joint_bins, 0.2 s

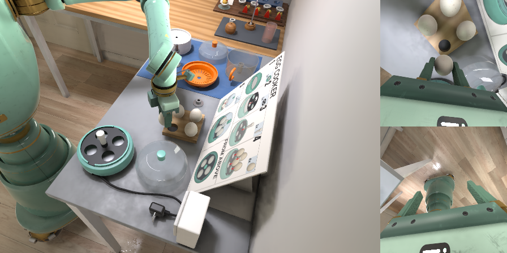R joints 106 38 -111 123 -118 88 -122, 385 -143 956, 0 0 -100, 0 -100 0, 110. L joints 102 68 -108 100 117 -91 131, 461 397 944, 0 0 -100, 95 -31 0, 42. Torso joints 336. Base. Camera 850 106 1517, -43 45 -78, 66 74 7

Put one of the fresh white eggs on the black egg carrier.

128 128 128 128 128 128 128 255 132 120 129 151 128 124 147 93 128 128 128 128
